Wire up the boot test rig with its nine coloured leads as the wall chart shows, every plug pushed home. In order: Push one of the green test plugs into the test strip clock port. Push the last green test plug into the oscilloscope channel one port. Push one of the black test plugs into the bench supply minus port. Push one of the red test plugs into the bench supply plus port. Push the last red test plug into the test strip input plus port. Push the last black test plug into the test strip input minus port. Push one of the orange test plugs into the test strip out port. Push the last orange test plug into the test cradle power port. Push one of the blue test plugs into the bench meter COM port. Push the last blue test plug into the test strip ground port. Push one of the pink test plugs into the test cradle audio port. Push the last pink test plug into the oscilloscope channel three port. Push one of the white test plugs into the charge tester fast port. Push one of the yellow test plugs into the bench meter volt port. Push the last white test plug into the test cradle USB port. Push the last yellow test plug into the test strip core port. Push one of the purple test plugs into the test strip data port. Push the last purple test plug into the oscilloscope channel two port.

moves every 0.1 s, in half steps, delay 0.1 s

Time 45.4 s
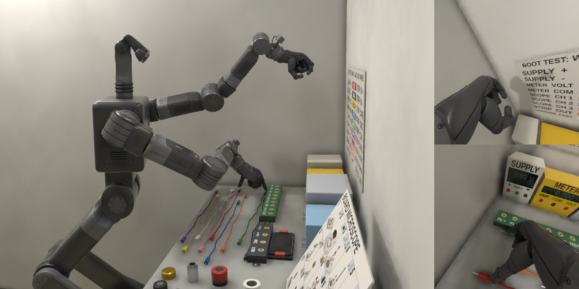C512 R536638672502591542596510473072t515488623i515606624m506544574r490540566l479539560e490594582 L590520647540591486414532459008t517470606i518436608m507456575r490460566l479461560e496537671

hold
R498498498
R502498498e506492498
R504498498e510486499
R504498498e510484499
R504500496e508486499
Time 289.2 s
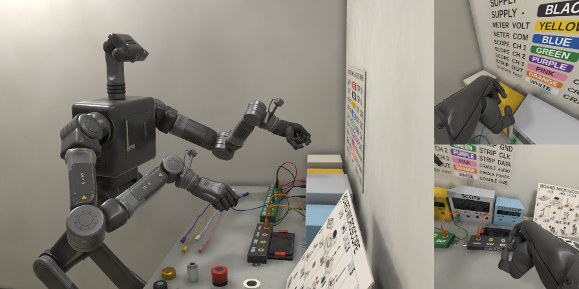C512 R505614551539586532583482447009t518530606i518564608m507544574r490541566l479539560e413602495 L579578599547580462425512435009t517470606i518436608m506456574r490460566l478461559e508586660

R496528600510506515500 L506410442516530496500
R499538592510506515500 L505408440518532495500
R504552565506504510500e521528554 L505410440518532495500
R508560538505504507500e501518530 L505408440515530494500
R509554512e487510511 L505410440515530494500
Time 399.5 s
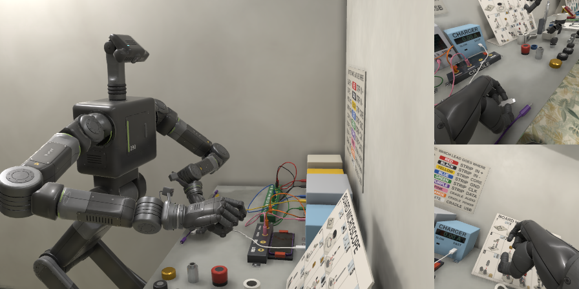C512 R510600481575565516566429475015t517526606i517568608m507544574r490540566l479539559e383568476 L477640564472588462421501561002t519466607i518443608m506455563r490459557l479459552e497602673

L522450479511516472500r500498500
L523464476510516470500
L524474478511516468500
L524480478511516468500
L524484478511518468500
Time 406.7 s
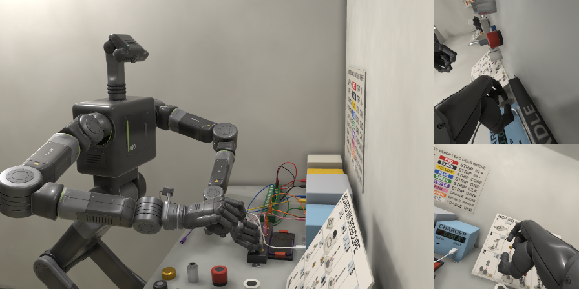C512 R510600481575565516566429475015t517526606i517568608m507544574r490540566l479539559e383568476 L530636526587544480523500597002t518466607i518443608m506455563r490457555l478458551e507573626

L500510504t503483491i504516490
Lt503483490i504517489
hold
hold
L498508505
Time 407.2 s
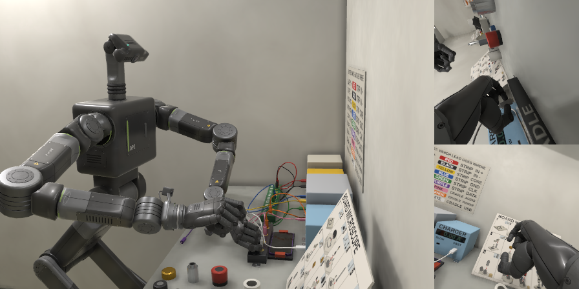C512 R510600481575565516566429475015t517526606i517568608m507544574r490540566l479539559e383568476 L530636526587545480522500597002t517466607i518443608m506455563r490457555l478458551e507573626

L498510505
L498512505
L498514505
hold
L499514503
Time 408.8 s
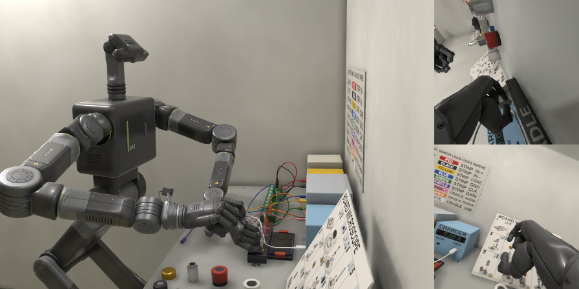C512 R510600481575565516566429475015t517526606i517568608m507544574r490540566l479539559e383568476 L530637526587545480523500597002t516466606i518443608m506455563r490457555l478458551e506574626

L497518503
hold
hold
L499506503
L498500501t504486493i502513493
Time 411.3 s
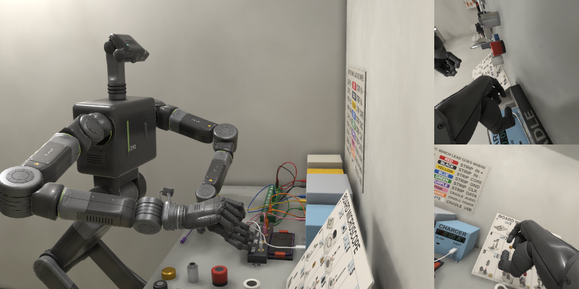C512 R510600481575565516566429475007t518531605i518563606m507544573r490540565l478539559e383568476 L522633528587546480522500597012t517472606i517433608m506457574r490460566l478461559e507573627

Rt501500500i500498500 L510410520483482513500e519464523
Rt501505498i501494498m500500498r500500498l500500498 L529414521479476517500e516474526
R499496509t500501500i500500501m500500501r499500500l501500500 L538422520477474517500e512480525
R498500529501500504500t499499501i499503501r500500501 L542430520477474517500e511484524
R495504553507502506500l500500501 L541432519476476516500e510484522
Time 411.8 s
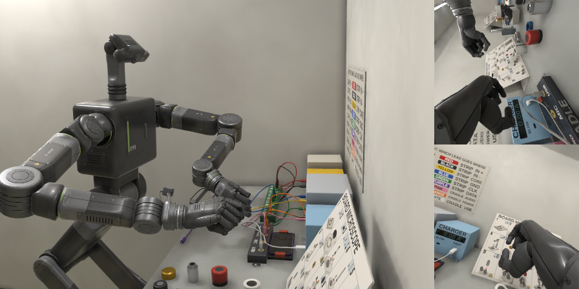C512 R510600482575565516566430475003t518533604i519559606m506543573r490540565l479539558e383568476 L524611532584553487505517598012t517472606i517433608m506457574r490460566l478461559e512564633

R492508574510502509500 L542434520478476515500
R490508587511502513500 L542430520476476516500
R488512599513502517500 L542432520477476517500
R487516606513502517500 L540434521477476517500
R487516607513502517500 L542430520476474516500e504480509
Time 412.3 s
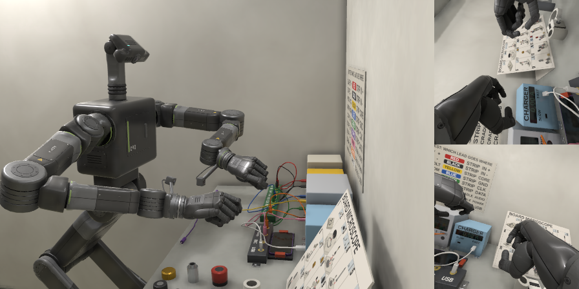C512 R508603501569570520572439468008t517531606i518564608m506544575r490540566l479539560e386564474 L535594538577564492479536591012t517472606i517433608m506457574r490460566l478461559e515561640

R488516605513502517500 L542432520478474515500
R488514605513502517500 L542432520478476515500
R487516606513504517500e558532506 L542436520477476517500
R489514607513504517500 L542432520477476517500
R489514607513502517500 L542432520478476515500e502476499
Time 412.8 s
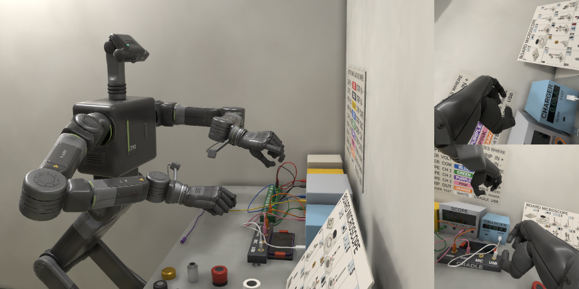C512 R504608530558577528579455459008t517531606i518564608m506544575r490540566l479539560e398571475 L547577543567574494453549573012t517472606i517433608m506457574r490460566l478461559e516556642

R487514607515502516500 L543430522478476515500e501472497
R487514606515502516500 L540432521476476516500e500476496
R488516605513502517500 L540434521477476517500
R488516605513502517500e581554555 L540432521477476517500
R489514607513502517500e580550564 L541434523478476515500
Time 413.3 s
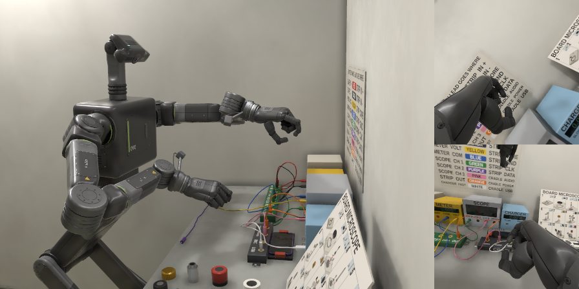C512 R501613558547580537584473452008t517531606i518564608m506544575r490540566l479539560e418585484 L558559548557582491431553549012t517472606i517433608m506457574r490460566l478461559e516550642

R487514607513502517500e579552573 L543432522478476515500
R487516607513504517500e571552580 L541432523477476517500
R488516605513504517500e562548585 L541432523476474516500
R488514605515502516500e553542589 L541432523478474515500
R488520603513502517500e545540592 L540434521478476515500
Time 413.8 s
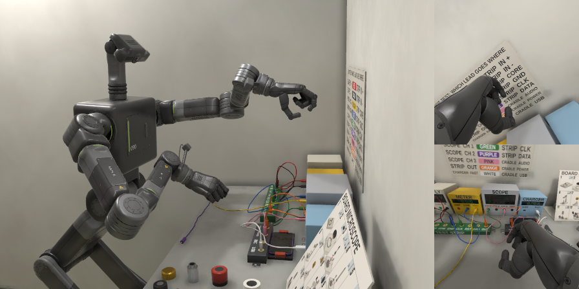C512 R497617587535582546585493448008t517531606i518564608m506544575r490540566l479539560e438599504 L569542553546588485415548520012t517472606i517433608m506457574r490460566l478461559e515542638

R489526600511506517500e539538597 L540434521476476516500
R492536593506508517500e527534594 L540436521478476515500
R499548565499510515500e515528578 L535442519482480513500
R505558537492514514500e507520557 L529448515483482511500
R507556512491514510500e502514538 L522460513486486509500
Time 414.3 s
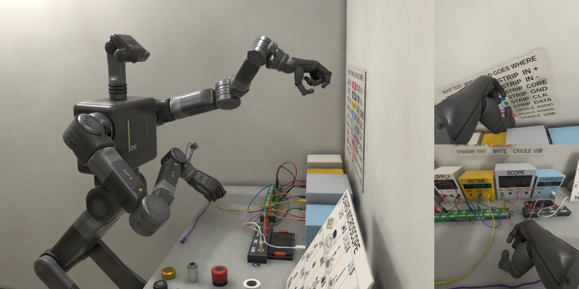C512 R495627611525583550581510443008t517531606i518564608m506544575r490540566l479539560e447608528 L580526558536590476407536492012t517472606i517433608m506457574r490460566l478461559e511530631

R506540500491510505500 L514470510489490506500
R503522497493504503500 L507482506494494502500
hold
L498496501
hold
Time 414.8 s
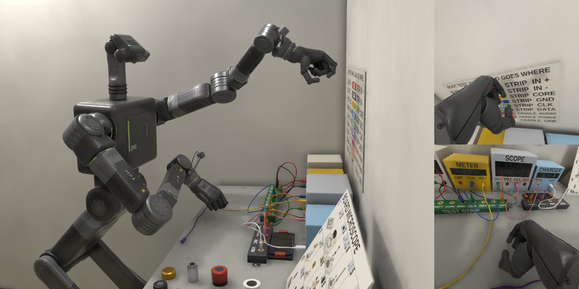C512 R497636613524587542576510436008t517531606i518564608m506544575r490540566l479539560e447610534 L584519560534590471406529482012t517472606i517433608m506457574r490460566l478461559e507524627

hold
hold
R497498499 L497498499
R497498497 L495498498
L495496498
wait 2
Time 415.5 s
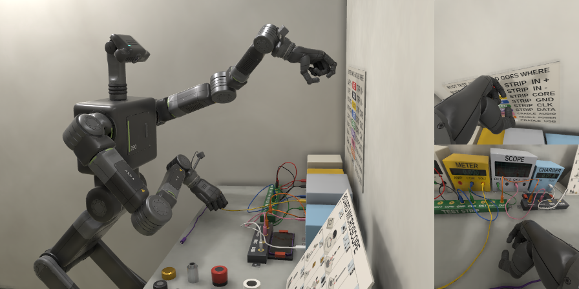C512 R497636612524587542576510436008t517531606i518564608m506544575r490540566l479539560e447610534 L584519560534590471406530482012t517472606i517433608m506457574r490460566l478461559e507524627

B500501504
B500503515
B499506531
B499509546
B499511559
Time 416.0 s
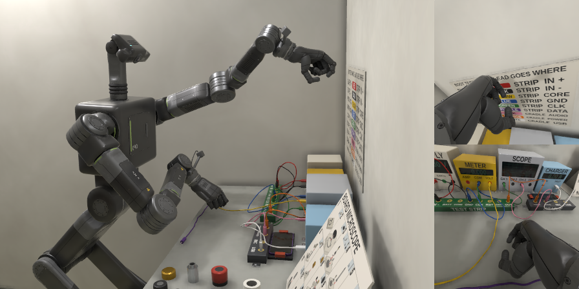C512 R497636619521587544580510441008t517531606i518564608m506544575r490540566l479539560e450610537 L587519571536590474408530476012t517472606i517433608m506457574r490460566l478461559e506524632

B498513567
B498514570
B498513569
B499512564
B499510555
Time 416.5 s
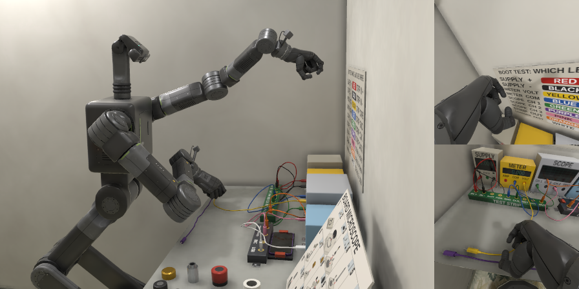C512 R493636648510587548592510463008t517531606i518564608m506544575r490540566l479539560e468610555 L592519625541590483416530454012t517472606i517433608m506457574r490460566l478461559e499524661

B499508542
B499505526
hold
hold
hold
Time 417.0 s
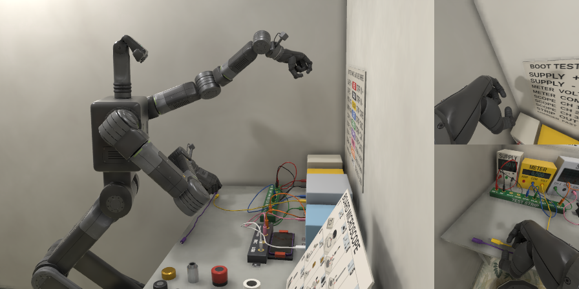C512 R489636659505587548596510473008t517531606i518564608m506544575r490540566l479539560e475610567 L590519647543590487422529445012t517472606i517433608m506457574r490460566l478461559e492524677

hold
hold
R500500502
R507506510
R515514519502500502500
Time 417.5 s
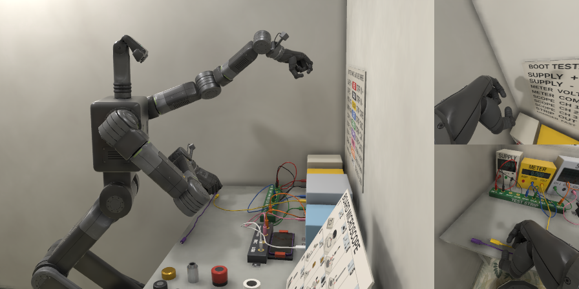C512 R489637659505587549596510473008t517531606i518564608m506544575r490540566l479539560e475610567 L590519647543590488422530445012t517472606i517433608m506457574r490460566l478461559e492524676

R521518525502500504500 L498498498
R523522525502500504500
R519524523502500504500
R515528517
R508528508
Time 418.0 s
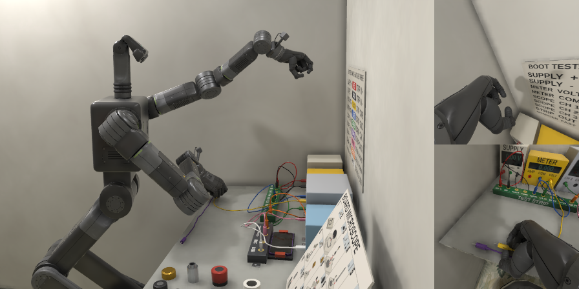C512 R495643666502587550595514473008t517531606i518564608m506544575r490540566l479539560e475611571 L590519646543590488422530445012t517472606i517433608m506457574r490460566l478461559e492524676

R502522500e500500496
R504512496500500496500
R510502497499500490500
R510502497497500486500
R508504496495500486500i500501501
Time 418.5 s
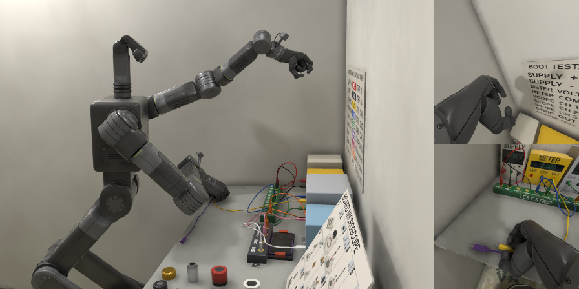C512 R497647666506587549596509473008t517530606i518563607m506544575r490540566l479539560e474611571 L590519646543590488422530445012t517472606i517433608m506457574r490460566l478461559e492524676

hold
R502502498498500496500
hold
hold
hold
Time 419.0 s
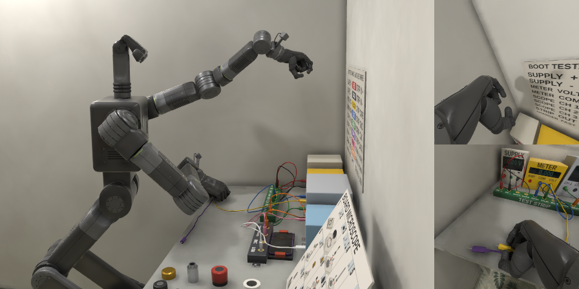C512 R498647666510587548596503473008t518530606i518564608m506544575r490540566l479539560e474611571 L590519646543590488422530445012t517472606i517433608m506457574r490460566l478461559e492524676

Rt499500501
R500504498
R500506498
R500508498
hold
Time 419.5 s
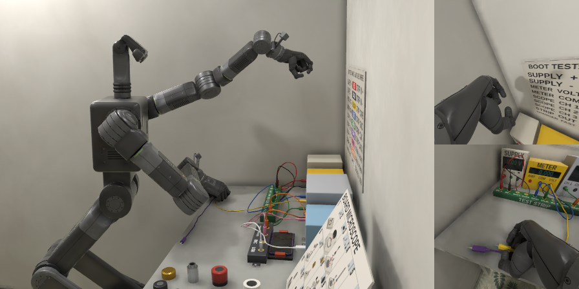C512 R498647666510587548596503474008t518530606i518564608m506544575r490540566l479539560e474611571 L590519646543590488422530445012t517472606i517433608m506457574r490460566l478461559e492524676

Ri500496500
Ri500495500
R500508498
Ri501495500
Ri500495500
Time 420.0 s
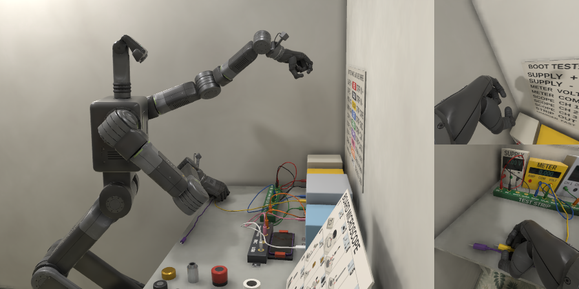C512 R498647666510587548596503474006t518530606i518559608m506544575r490540566l479539560e474611571 L590519646543590488422530445012t517472606i517433608m506457574r490460566l478461559e492524676

Rt499500500i500495500
Ri500496500
Rt499501500i500499500
R500508498t500508498i501494497m500500498r500500498l500500499
R500510498t501515495i503489493m500500497r500500497l501500497
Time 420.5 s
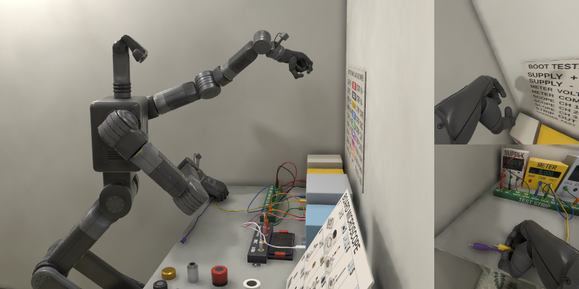C512 R498647666510587548596503474004t518530606i519555608m506543574r490540566l479539560e474611571 L590519646543590488422530445012t517472606i517433608m506457574r490460566l478461559e492524676

Rt501517492i503485490m500500497
Rt501517492m500500497r500500497l501501497
Ri504484490m500500497r500500497l501500497
Rt501517491m500500497r500500497l500500498
Rm500500497r500500497l500500498
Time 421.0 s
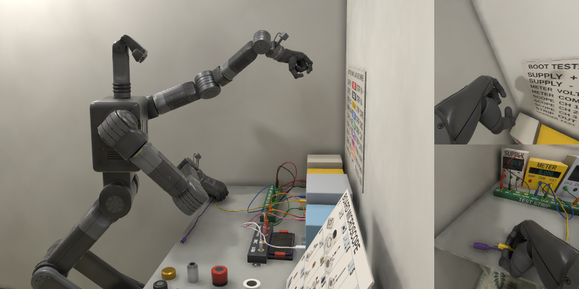C512 R497647666510587548596503474001t519534606i519555608m507544570r490540561l479539555e474611571 L590519646543590488422530445012t517472606i517433608m506457574r490460566l478461559e492524676

R502498500500500500500
R510492497500502502500i504483489m500500497r500501497l500501498
R518490493
R523492491t500515492i503485490m500500497l500501498
R522496493t500510495i502489494m500500497r499501498
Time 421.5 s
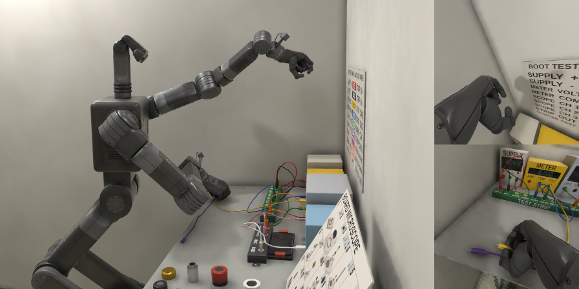C512 R500646665510587548596504473000t519534606i519554609m507544565r491541558l479540552e475611571 L590520647542590488422530445012t517472606i517433608m506457574r490460566l478461559e492524676

R520506493498500500500t500508496i502491495m500501498
R514510495l500501499
Rt500505497i499496496m500500503r500499502l500500502
R502504496500502500500t500500499i499503498m500498507r500499504l501499505
Rt499496501i499508499m500499507r500499508l500498504
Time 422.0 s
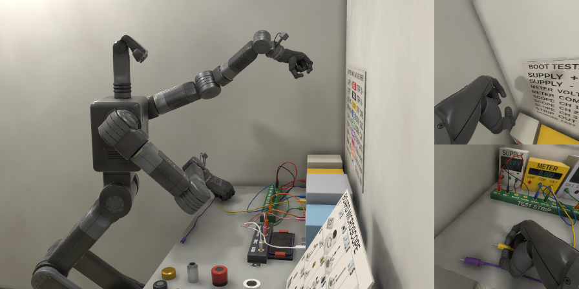C512 R504647664510588547596504473001t518534607i520555608m507544565r490541557l478541552e476610569 L590519647543590488422530445012t517472606i517433608m506457574r490460566l478461559e492524676

R498504498i498509500m500500506r500500505l500499506
Rt499496501i498508500m499501505r500500503l500499504
Rr500500502
Rt499498500i498504501r500500502
Ri498504502m500500501r500500502
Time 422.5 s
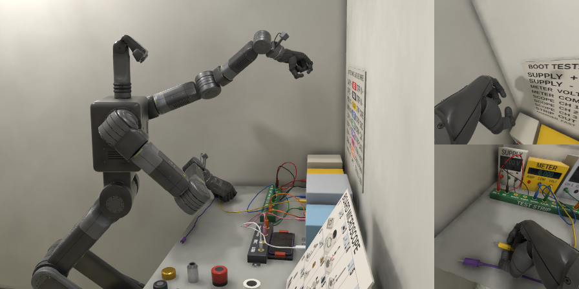C512 R504647664510588547596504472009t518530607i518564606m506544574r490540565l478539559e476610569 L590519646543590488422530445012t517472606i517433608m506457574r490460566l478461559e492524676

Rt500502499i500500501r500500501
Rt500505498i500497499m500500497r500500498l501501498
Rt501507497i501495498r500500497
R498504500i501495499m500500497r500500497l501501497
R496502500t500497502i500502503m500500502r500500502l500500502
Rt500494503i499504504m500500502r500500502l500499502
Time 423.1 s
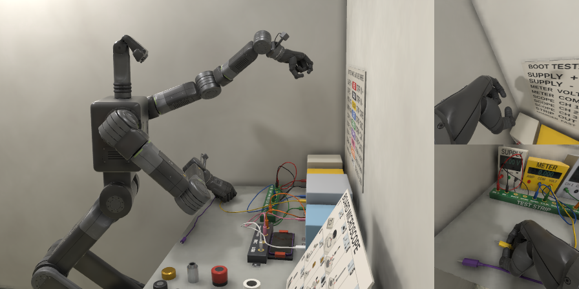C512 R505648664510588547596504472001t518536604i519560605m506544571r490540563l479540557e476610569 L590519646543590488422530445012t517472606i517433608m506457574r490460566l478461559e492524676

Rt499494503m500500502
Rt499497501i498504503m500500502r500500501l500500501
Ri498504503r500500501
R498506500i498505503m500500501
R498508500
R498510500
Rt500503500i500498502
Rt500505500i500497501
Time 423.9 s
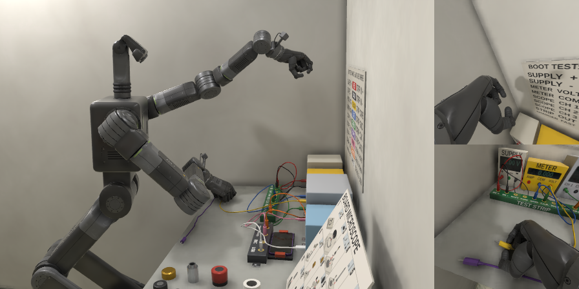C512 R504647664511587547596503472007t517530607i518562607m506543574r490540566l478539560e475610569 L590519646543590488422530445012t517472606i517433608m506457574r490460566l478461559e492524676

Ri500496501
Ri500496501
Rt499502500i500496501
Rt500502498i500498499
Rt501508495i502493496m500500497r500500497l500500498
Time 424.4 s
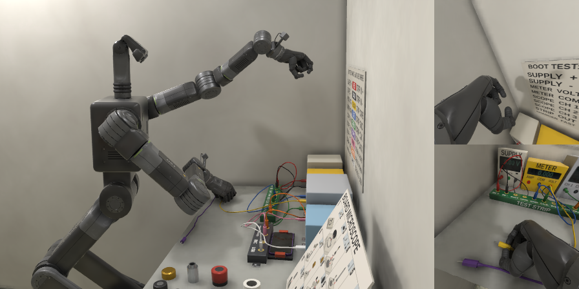C512 R505647664511587547596503472001t518534607i518558607m506543574r490540566l478539560e476610569 L590519646543590488422530445012t517472606i517433608m506457574r490460566l478461559e492524676

Rt502514492i503487493l501500497
R494510500t501515492i502486493m500500497r500500497
Rm500500497r500500497l501501497
Rm500500497r500500497
R496508502i501486493m500500497l500500498
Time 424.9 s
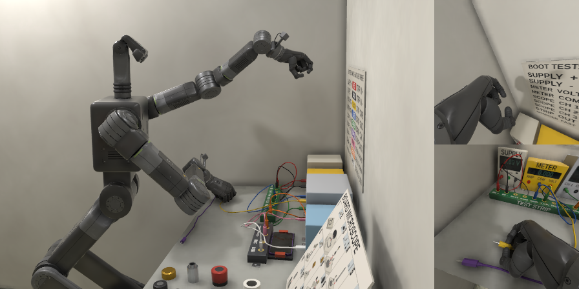C512 R505648664511588547596503472000t518536605i521557606m506543571r490540562l479540556e475610569 L590519646543590488422530445012t517472606i517433608m506457574r490460566l478461559e492524676

Rm500500497r500500497l500500498
R498494500
R496480498m500500497r500501497l500501498
R498460500500498500500m500500497l500501498
R500440500496496498500t501509495i502491495r500501498l500501498
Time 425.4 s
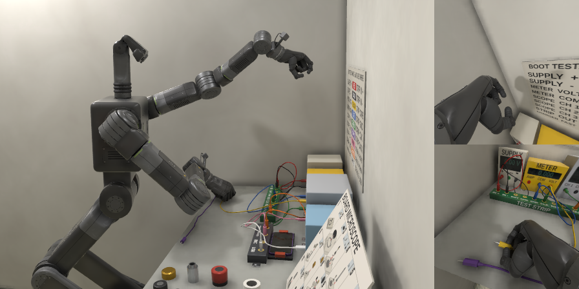C512 R505646664510588547596504472000t518536605i519557607m506543566r490540558l479540553e476610569 L590520647543590488422530445012t517472606i517433608m506457574r490460566l478461559e492524676

R506430496490494495500t501505497i501495497m500501498r500501498l500501498e531468512
R514434495480488493500
R522446493473484490500t501506497i501494497m500501499r499502499
R524460493471482488500m500501499
R525470491469482488500
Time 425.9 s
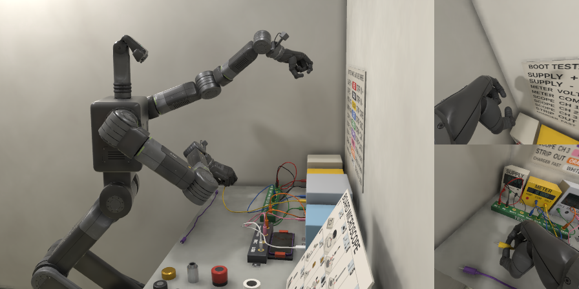C512 R508631662511593536598496481000t518535605i519557607m506544563r490542556l478542550e483602572 L590519646543590488422530445012t517472606i517433608m506457574r490460566l478461559e492524676

R523478491469482488500t500506497
R525480491469480488500e527456510
R525482491469480488500e527456510
R525484491469480488500e523458509
R525488491469482488500
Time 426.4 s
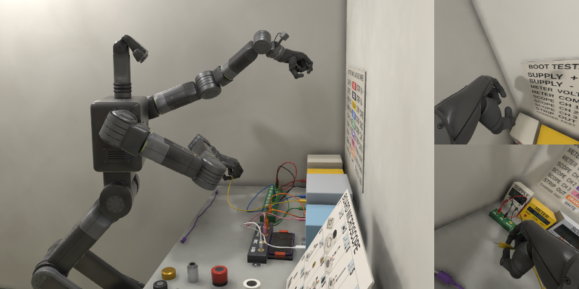C512 R515625659518598510598482502001t517536605i519557607m506545562r490543556l478542550e491590575 L590519646543590488422530445012t517472606i517433608m506457574r490460566l478461559e492524676

R527488490469482486500
R529490490469480486500
R529490490469480488500
R531490490469482488500
R531492492471482488500e504490504
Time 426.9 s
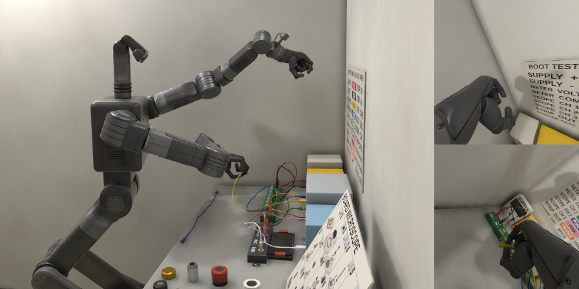C512 R523623656529594485593475525001t517536605i519557607m506545562r490543556l478542550e495581578 L590519646543590488422530445012t517472606i517433608m506457574r490460566l478461559e492524676

R531494490471480488500e498504500
R531498488469480488500t500507497i501493497e496508498
R535498488469482486500t500508496i501492496e498506498
R535498490471482488500t500507497i501493497e498506498
R537500488471480488500t501509496i502492496
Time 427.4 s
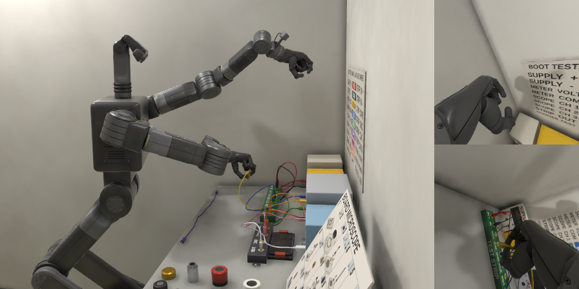C512 R533622653544583466584476548000t517536605i519557607m506545562r490543556l478542550e495581578 L590519646543590488422530445012t517472606i517433608m506457574r490460566l478461559e492524676

R539500486469480486500t501511494i502490494
R539502486469480486500i502489494
R539502488469480488500t501507497i501493497
R539502486471482488500t501506497i501494497
R539502486471482488500
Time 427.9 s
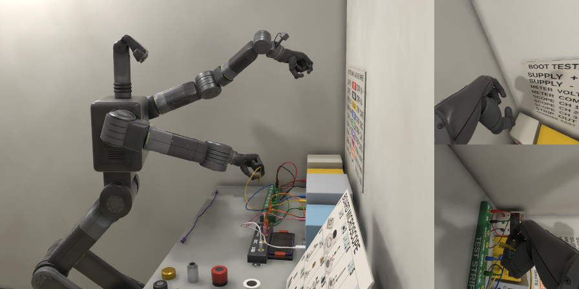C512 R544622649560565453571485569000t516536605i519557607m506545562r490543556l478542550e497577577 L590519646543590488422530445012t517472606i517433608m506457574r490460566l478461559e492524676

R539504486471482488500
R537508486473482488500
R533520486477484491500
R529530490482488493500
R518536493
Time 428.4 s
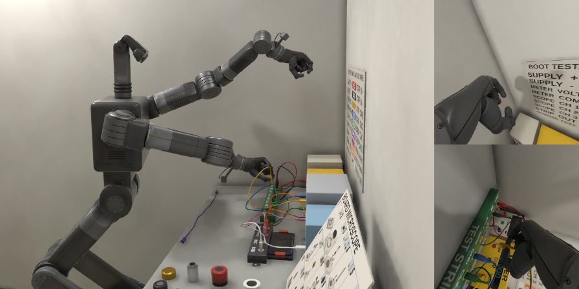C512 R555624645573545449558498581001t517535605i519557607m506545562r490543556l478542550e498574576 L590519646543590488422530445012t517472606i517433608m506457574r490460566l478461559e492524676

R508530496e490530501
R502516498500500500500e492526500
hold
hold
R498498498512500497500
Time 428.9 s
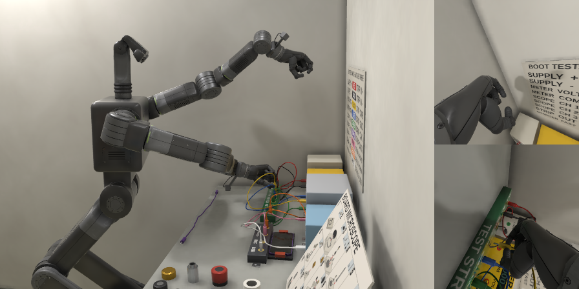C512 R559630645575542449556501583001t517535605i519557607m506545562r490543556l478542550e496579577 L590519646543590488422530445012t517472606i517433608m506457574r490460566l478461559e492524676

R500500498522500495500
R500502498516500497500
hold
R498502500
R498504500
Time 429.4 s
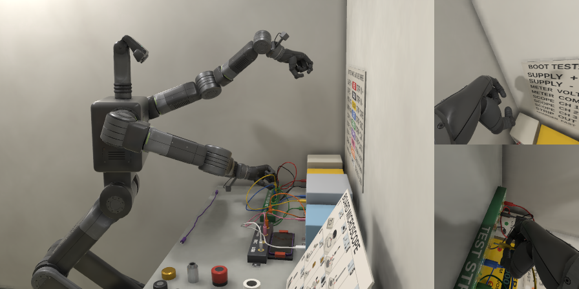C512 R559631645576545454556491582001t517535605i519557607m506545562r490543556l478542550e496581574 L590519646543590488422530445012t517472606i517433608m506457574r490460566l478461559e492524676

R498504500
R498504500
R496504498
R496504498
hold
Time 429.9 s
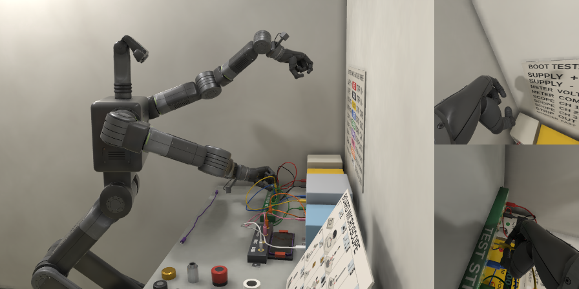C512 R559633645576545454556491582001t517535605i519557607m506545562r490543556l478542550e496582575 L590519646543590488422530445012t517472606i517433608m506457574r490460566l478461559e492524676

hold
hold
R498504498
R498508498
R498510498t500507496
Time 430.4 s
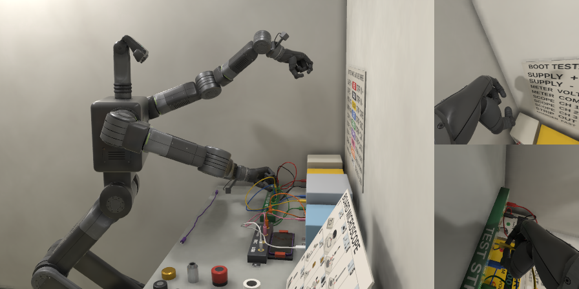C512 R559633644576545454556491582001t516536605i519557607m506545562r490543556l478542550e495582575 L590519646543590488422530445012t517472606i517433608m506457574r490460566l478461559e492524676

R496514498t501508496i502492495
R496516496t501510495i502490494
R498514496t501511494i502488493
R496516496t502512494i502487493
R496516496t503513493i501485491
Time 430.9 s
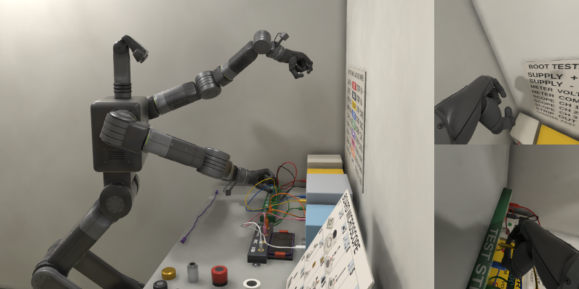C512 R559635644576545454556490582000t514537604i520558607m506545562r490543556l478542550e495584575 L590519646543590488422530445012t517472606i517433608m506457574r490460566l478461559e492524676

R496514494t505513494i497486491
R496512494t506513494
Ri501485490
hold
hold
